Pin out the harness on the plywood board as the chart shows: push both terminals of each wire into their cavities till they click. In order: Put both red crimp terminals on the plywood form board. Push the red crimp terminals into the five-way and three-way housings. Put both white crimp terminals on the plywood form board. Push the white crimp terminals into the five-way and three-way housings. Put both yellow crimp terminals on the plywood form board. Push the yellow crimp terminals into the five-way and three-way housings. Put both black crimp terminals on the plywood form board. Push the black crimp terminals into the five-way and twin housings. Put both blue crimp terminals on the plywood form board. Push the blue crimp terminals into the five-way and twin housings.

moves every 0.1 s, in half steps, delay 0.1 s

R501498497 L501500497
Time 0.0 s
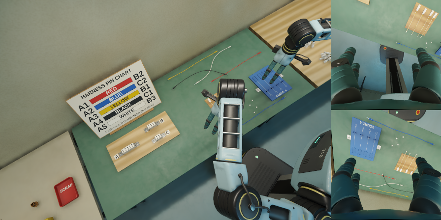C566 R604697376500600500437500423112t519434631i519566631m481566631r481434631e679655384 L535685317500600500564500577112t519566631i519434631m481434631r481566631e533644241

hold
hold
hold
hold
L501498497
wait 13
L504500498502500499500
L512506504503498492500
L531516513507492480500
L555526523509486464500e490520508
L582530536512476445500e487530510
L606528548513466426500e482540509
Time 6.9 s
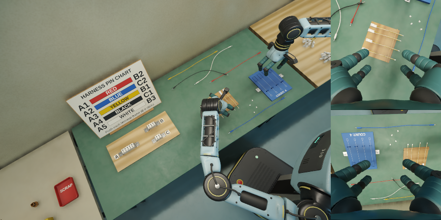C566 R602707384499599484411491455051t519468616i519535620m481535620r481465620e679660386 L546730350534585541576500436052t519533618i519464621m481464621r481536621e526683251

R493538531482548499500t500503499i500494498m500494498r500506498 Lt500498499i500504498m500504498r500495498
R494538533482548499500t500502498i500497497m500497497r500503497 L499504498t500499499i500502497m500502497r500498497
R492538533482546499500t500504498i500495498m500495498r500505498 L499504498t500496498i500506497m500506497r500494497
R492540533482546499500t500508496i500487494m500487494r500513494 L499504498t500491495i500514493m500514493r500486493
R492538533482548499500t500501499i500499499m500499499r500501499 L501504497t500499499i500502499m500502499r500498499
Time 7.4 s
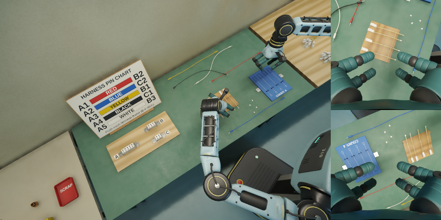C566 R601715390493596472402489486034t519475611i519525612m481525612r481475612e679663386 L546731350534585541576500436034t519525611i519475612m481475612r481525612e526684251

R493538535483548500500t500503497i500494495m500494495r500506495 L500504496t500503501i500496500m500496500r500504500
R493538535483548500500t500496501i500506500m500506500r500494500 L500504496
R493538535483548500500 L500504496i500496500m500496500r500504500
R492540538482548499500 L501504497
R492540538482548499500i500503501m500503501r500497501 L501504497
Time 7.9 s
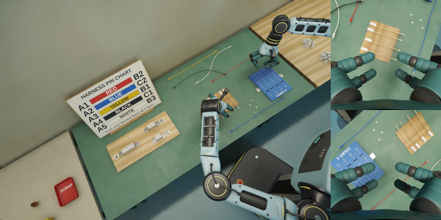C566 R599722397484592464402490519033t519475610i519524610m481524610r481476610e679666387 L546732350534585541576500436036t519526611i519474611m481474611r481526611e526684251

R492538538482548499500e487512505 L501504497
R492538538482548499500e490508502 L501504497
R494538537482548499500 L501504497
R494538537484546498500 L501504497
R494532533487540499500 L499504498
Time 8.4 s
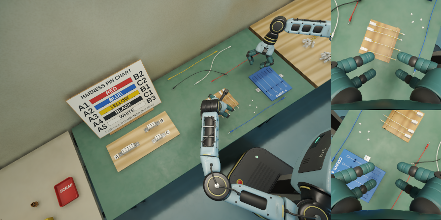C566 R597730405473587460414496550036t519474611i519526611m481526611r481474611e677669388 L546733350534585541576500436036t519526611i519474611m481474611r481526611e526685251

R497526525489530500500
R498514516494520500500
hold
hold
hold
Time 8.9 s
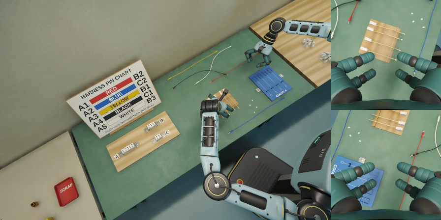C566 R596734410466585459423500564036t519474611i519526611m481526611r481474611e676671388 L546734350534585541576500436036t519526611i519474611m481474611r481526611e526685251

hold
hold
hold
R500498496
R501496493
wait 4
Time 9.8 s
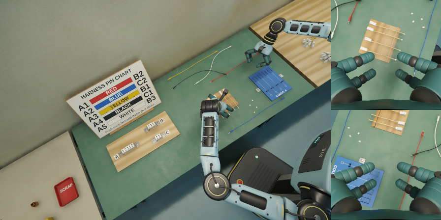C566 R596734409466585460423500564036t519474611i519526611m481526611r481474611e676671388 L546734350534585540576500436036t519526611i519474611m481474611r481526611e526685251

B503500497
B510500489
B521500478
L498502501 B532500467
B540500458
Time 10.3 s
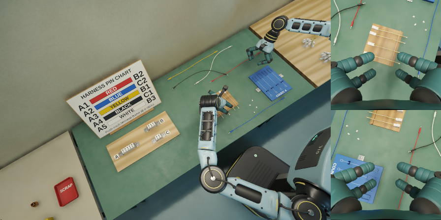C566 R598733414464585461426500568036t519474611i519526611m481526611r481474611e677671390 L546734358536585539574500432036t519526611i519474611m481474611r481526611e522685258

B546500452
B550500448
B550499447
B548499450
B543500456
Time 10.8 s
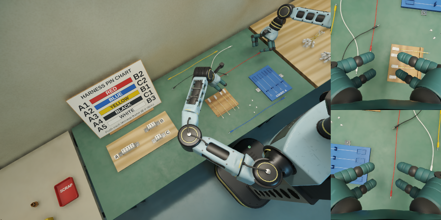C566 R607734437458585468440500580036t519474611i519526611m481526611r481474611e681671398 L545734391542585532560500420036t519526611i519474611m481474611r481526611e505685295

B535500463
B525500473
B515500484
hold
hold
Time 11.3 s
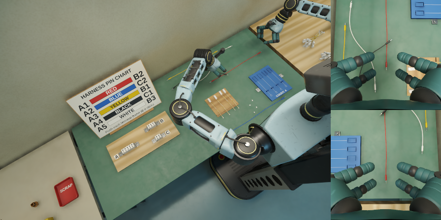C566 R615734450455585473448500586036t519474611i519526611m481526611r481474611e685671403 L548734410545585527551500414036t519526611i519474611m481474611r481526611e497685321

hold
hold
hold
hold
hold
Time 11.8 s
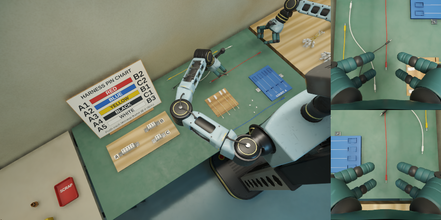C566 R615734449455585472448500586036t519474611i519526611m481526611r481474611e684671403 L548734409545585527552500414036t519526611i519474611m481474611r481526611e497685322

hold
R502526495 L502526495
R507556495 L506556493
R507582495 L507582495
R506588498 L505586496
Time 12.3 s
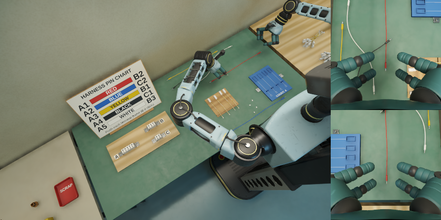C566 R615739449455585472448500586036t519474611i519526611m481526611r481474611e684672403 L549739409545585527552500414036t519526611i519474611m481474611r481526611e498687322

R503566497 L502566495
hold
L500516496
hold
hold
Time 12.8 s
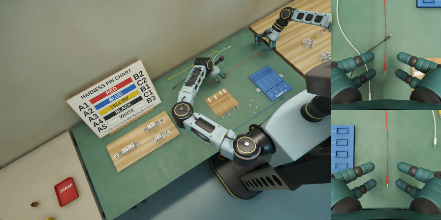C566 R616749449455585472448500586036t519474611i519526611m481526611r481474611e682676404 L549749409545585527551500414036t519526611i519474611m481474611r481526611e499692322

hold
Rt500504498i500496498m500496498r500504498 Lt500497498i500504498m500504498r500496498
R499502498t500510498i500490498m500490498r500510498 L499502498t500490498i500510498m500510498r500490498
R499506498t500510499i500490499m500490499r500510499 L499506498i500510499m500510499r500490499
R500512500t500502499i500496498m500496498r500504498 L499512498t500498498i500503498m500503498r500497498
R500512500t500505497i500491495m500491495r500509495 L500514500t500495497i500509495m500509495r500492495
